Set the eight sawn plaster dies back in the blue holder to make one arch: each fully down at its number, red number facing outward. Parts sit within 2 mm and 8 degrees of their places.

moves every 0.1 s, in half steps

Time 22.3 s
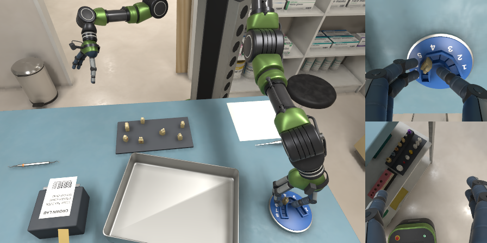C548 R393667469467587464429501570126t500425646i512574647m488574647e470623551 L582666321486598488596511475029t500525645i512476646m488482647e567597417

Lt500494501
hold
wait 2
Lt500499500
hold
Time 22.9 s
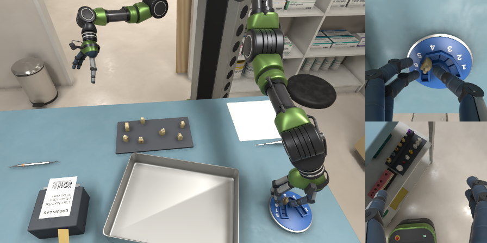C548 R393668469467587464429501570126t500425646i512574647m488574647e470623551 L582666321486598488596511475026t500519645i512470646m488482647e567597417

hold
L498484504
L498468504
L493450506497498496500
L482438509495496491500
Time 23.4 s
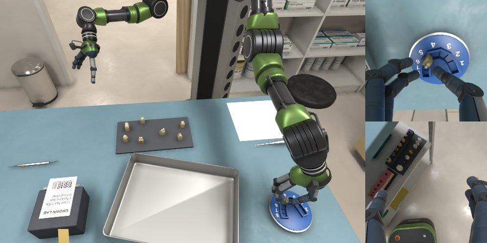C548 R393667469467587464429501570126t500425646i512574647m488574647e470623551 L582662321487598488596510475026t500519645i512470646m488482647e566598418

L452436517490494489500
L420440524486492487500
L397456536483494490500
R499500502 L384468541481496493500
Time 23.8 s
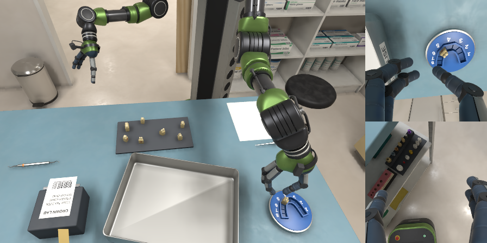C548 R393667469467587464429501570126t500425646i512574647m488574647e470623551 L570651324495598479598501479026t500519645i512470646m488482647e559605426

L381480546481498498500
L380488548481500502500
L381496551482502505500
L382498553486504507500
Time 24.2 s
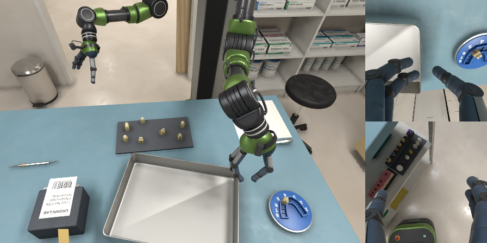C548 R393668469467587464429501570126t500425646i512574647m488574647e470623551 L548649332495594467598498479026t500519645i512470646m488482647e552612438

L384500554489504508500
L384500554493506510500
L385502557497506512500
L386502559501506512500
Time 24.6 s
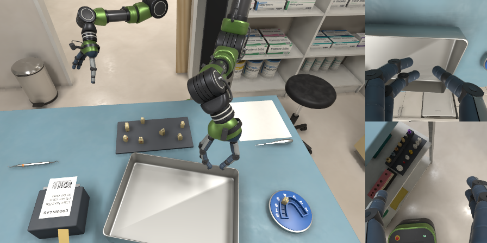C548 R393668469467587464429501570126t500425646i512574647m488574647e470623551 L527649342489592463597502476026t500519645i512470646m488482647e547615446

L390502561505506513500
L391502564507508512500
L393502565512508512500
L392498566515508511500
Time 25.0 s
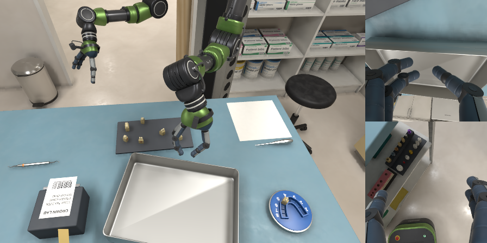C548 R393668469467587464429501570126t500425646i512574647m488574647e470623551 L506650354481592467596510472026t500519645i512470646m488482647e543616450

L394496567517508510500
L394496570517508510500
L398500572520508509500
L399504574522506510500
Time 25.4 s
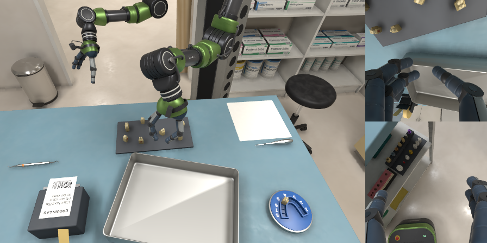C548 R393668469467587464429501570126t500425646i512574647m488574647e470623551 L487649367474594478593519470026t500519645i512470646m488482647e536614451

L401510575524506509500
L403516576524504509500
L404522577528502506500
L409528577531500505500
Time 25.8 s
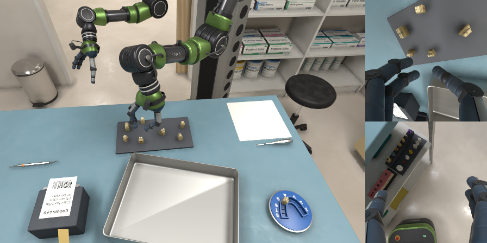C548 R393668469467587464429501570126t500425646i512574647m488574647e470623551 L469653381469595493592528471026t500519645i512470646m488482647e529612450

L417532569534500503500
L430538560536498499500
L453534544530498497500
L471526528524498496500
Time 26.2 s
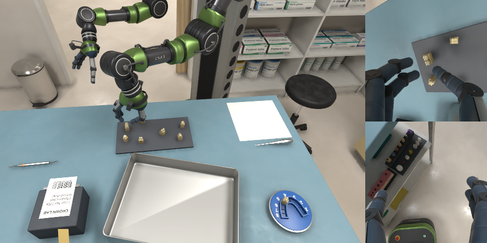C548 R393668469467587464429501570126t500425646i512574647m488574647e470623551 L456659392469595511592532478026t500519645i512470646m488482647e521606447

L486514516514498498500
hold
L501500503
hold
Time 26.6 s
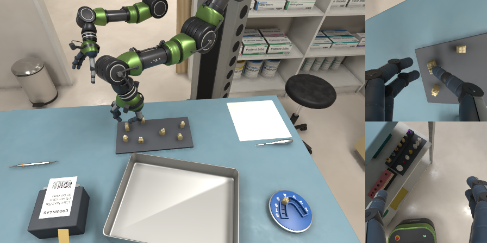C548 R393668469467587464429501570126t500425646i512574647m488574647e470623551 L453661395471594518593532481026t500519645i512470646m488482647e518604445

hold
hold
hold
L504500497
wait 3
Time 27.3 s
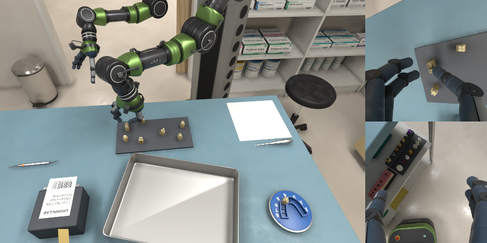C548 R393668469467587464429501570126t500425646i512574647m488574647e470623551 L453662394471594518593533481026t500519645i512470646m488482647e518604445

L502504501509500491500
L502510501517500482500
L500514500523500475500
L500516500523500475500
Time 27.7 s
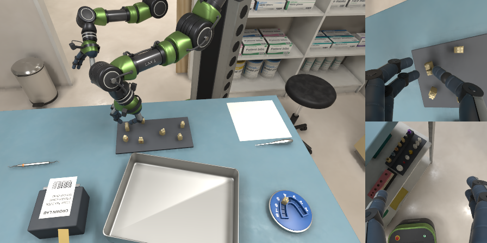C548 R393668469467587464429501570126t500425646i512574647m488574647e470623551 L454663394479594526595525484026t500519645i512470646m488482647e513598440

L502518501515500483500
L504522502
L505520503
L504514502
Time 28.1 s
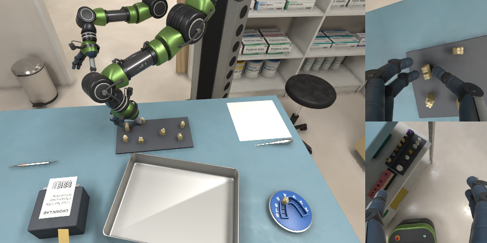C548 R393668469467587464429501570126t500425646i512574647m488574647e470623551 L454667394487594532597519485026t500519645i512470646m488482647e507589434

L503508504
hold
hold
hold
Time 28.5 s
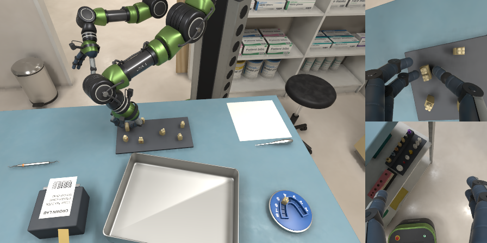C548 R393668469467587464429501570126t500425646i512574647m488574647e470623551 L454669394487594532597519485026t500519645i512470646m488482647e506589434

hold
hold
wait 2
L505496503
hold
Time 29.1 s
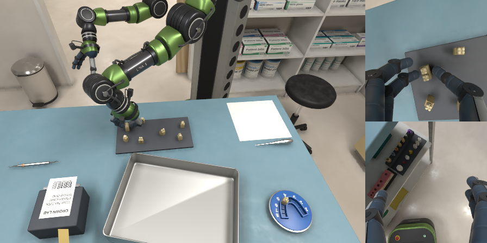C548 R393668469467587464429501570126t500425646i512574647m488574647e470623551 L454669394487594532597519485026t500519645i512470646m488482647e507589434

hold
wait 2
Lt500493500m500506500
hold
hold
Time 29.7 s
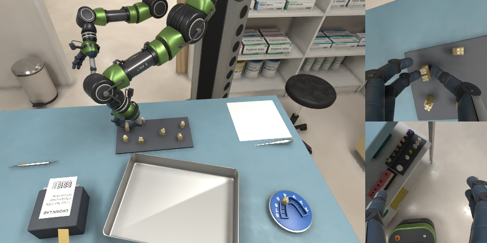C548 R393668469467587464429501570126t500425646i512574647m488574647e470623551 L454669394487594532597519485019t500514646i512470646m488486647e507589434

Lt500498500m500503500
Lm500504499
Lt500498500m500506499
Lt500497499m500507498
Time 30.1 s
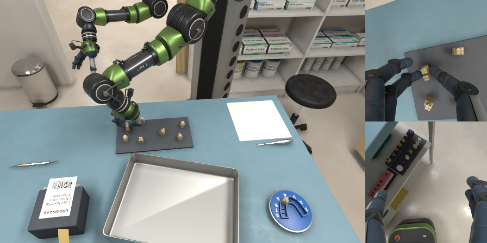C548 R393668469467587464429501570126t500425646i512574647m488574647e470623551 L454668394487594532597519485017t500513646i512470646m488488647e507589434

Lt500496499m500508498
Lt500495498m500508497
Lt500494497
hold
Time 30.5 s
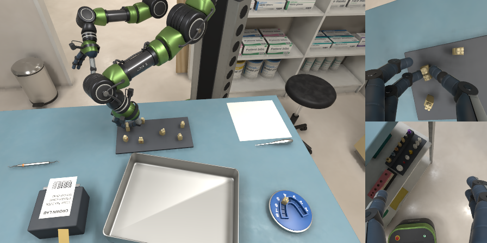C548 R393668469467587464429501570126t500425646i512574647m488574647e470623551 L454668394487594532597519485016t500513646i512470646m488488647e507589434

hold
L503486504
L503474504
L501472503496500505500
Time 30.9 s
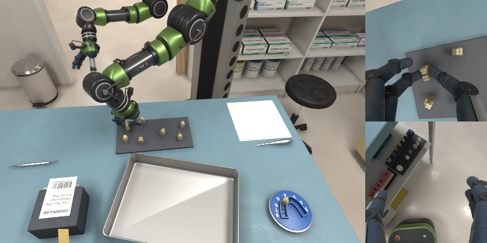C548 R393668469467587464429501570126t500425646i512574647m488574647e470623551 L454667394487594532597519485016t500512645i512470646m488488647e508591435

L504480502493500510500
L505490503490500513500
L505492503489500515500
L503490504486500516500
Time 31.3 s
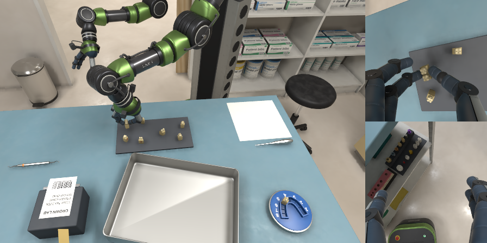C548 R393668469467587464429501570126t500425646i512574647m488574647e470623551 L454664394480594527596525484016t500512645i512470646m488488647e513598440

L503488504486500516500
L503482504485498517500
L505474503483494518500
L508468497478488518500
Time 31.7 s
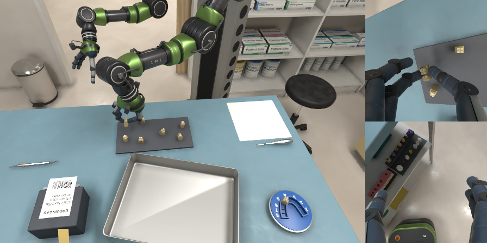C548 R393668469467587464429501570126t500425646i512574647m488574647e470623551 L454661394470594517593533482016t500512645i512470646m488488647e520605445

L512464493474482517500
L518462484474478519500
L525460474472474518500
L535464459472470518500
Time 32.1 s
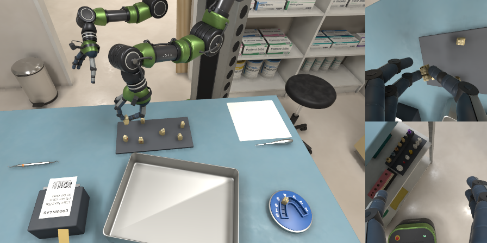C548 R393668469467587464429502570126t500425646i512574647m488574647e470623551 L456654391458591497590541488016t500512645i512470646m488488647e527612452

L542468447475466515500
L552474436481462513500
L560478429484460510500
L567484423489456508500
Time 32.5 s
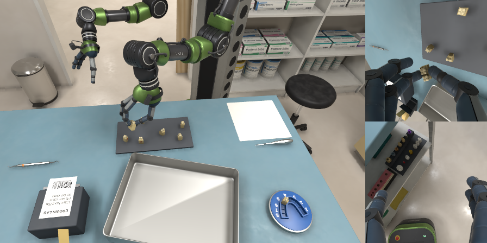C548 R393668469467587464429501570126t500425646i512574647m488574647e470623551 L465649379454585475587548503016t500512645i512470646m488488647e533614453

L571486423495456506500
L575492425499456506500
L576496427502456505500
L576498432504454506500
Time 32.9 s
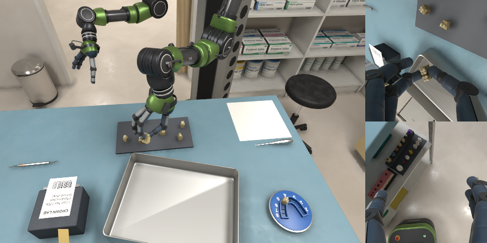C548 R393668469467587464429501570126t500425646i512574647m488574647e470623551 L478648365459583462581552526016t500512645i512470646m488488647e536614449

L577496434504454506500
L578498437506456507500
L578498442505456509500
L577498443507456510500
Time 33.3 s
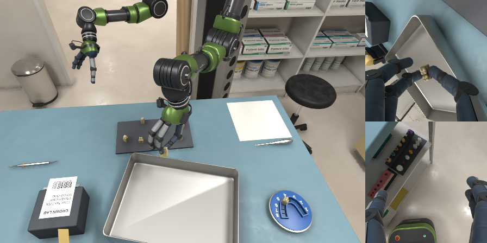C548 R393668469467587464429501570126t500425646i512574647m488574647e470623551 L492648352467583454568554549016t500512645i512470646m488488647e539612443

L578498446506456511500
L578498451506456511500
L577498452506456511500
L578498455506458511500
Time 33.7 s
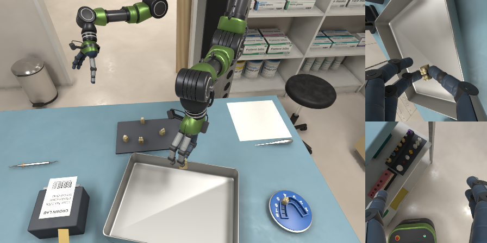C548 R393668469467587464429501570126t500425646i512574647m488574647e470623551 L506648342475582449548556568016t500512645i512470646m488488647e543610437

L579498458506458511500
L579496459505458513500
L578496461507456514500
L579498464507456514500
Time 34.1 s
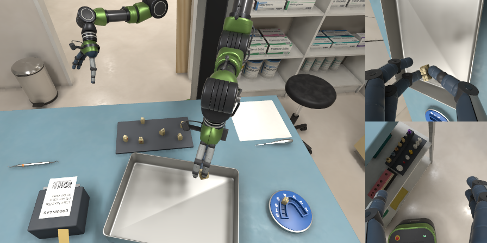C548 R393668469467587464429501570126t500425646i512574647m488574647e470623551 L520648334483583447523556580016t500512645i512470646m488488647e548608432

L578496466507458514500
L579496468507458514500
L578494470507458514500
L577494472507458514500
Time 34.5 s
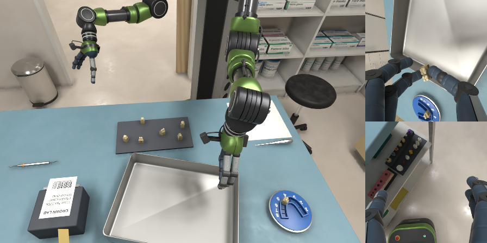C548 R393668469467587464429501570126t500425646i512574647m488574647e470623551 L535647327490584447495553585016t500512645i512470646m488488647e554605427

L576496474507458514500
L575498476507458514500
L576500478508458515500
L577502481508458515500
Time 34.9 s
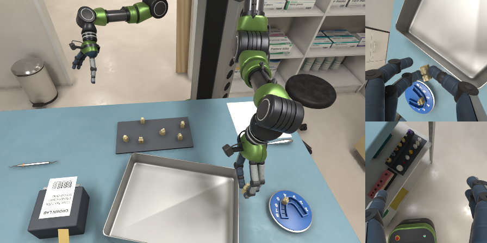C548 R393668469467587464429501570126t500425646i512574647m488574647e470623551 L549648322496586449468547582016t500512645i512470646m488488647e560601422

L576504483509458513500
L574504484509458513500
L573504486509458513500
L573504486509458513500
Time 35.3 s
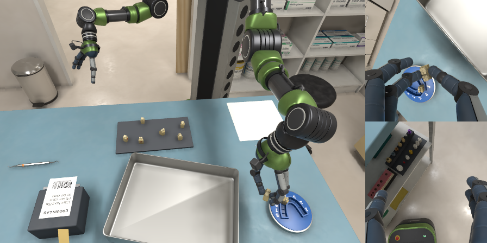C548 R393668469467587464429501570126t500425646i512574647m488574647e470623551 L562649318501589454444538573016t500512645i512470646m488488647e566597417

L574506488509458513500
L573506490507458512500
L570508493508458511500
L566508496507456510500
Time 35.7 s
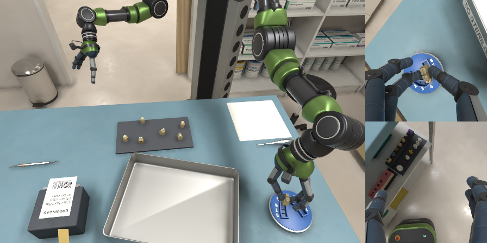C548 R393668469467587464429501570126t500425646i512574647m488574647e470623551 L576651316505592461423529557016t500512645i512470646m488488647e573592413

L564510495507456510500
L561514498504456511500
L556516498502456510500
L548516501500458509500
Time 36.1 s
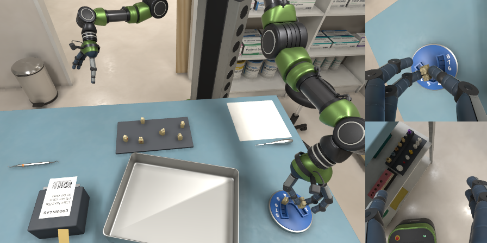C548 R393668469467587464429501570126t500425646i512574647m488574647e470623551 L587654315510594466409522534016t500512645i512470646m488488647e578589411

L539516501499462506500
L530512503499468506500
L519508502498474504500
L510504502
